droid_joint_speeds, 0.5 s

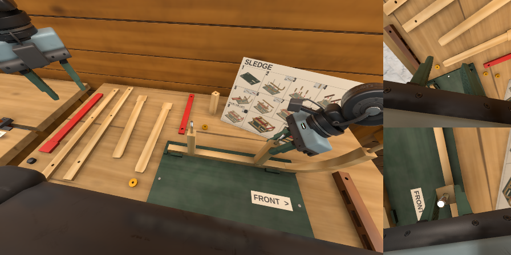R joints 132 61 -106 119 -73 63 143, 443 -204 157, 0 40 -92, 100 0 0, 28. L joints 156 71 -103 112 -71 105 92, 420 384 310, 0 0 -100, 77 -64 0, 52. Torso joints 380. Base. Head 10 52. Camera 198 14 515, 60 11 -79, 18 -98 0

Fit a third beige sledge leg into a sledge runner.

[-0.02, 0.00, -0.01, 0.00, -0.02, -0.02, 0.00, 0.53, 0.00, 0.00, 0.00, 0.00, 0.00, 0.00, 0.00, 0.53, 0.000, 0.000, 0.000, 0.000, 0.00, 0.00]
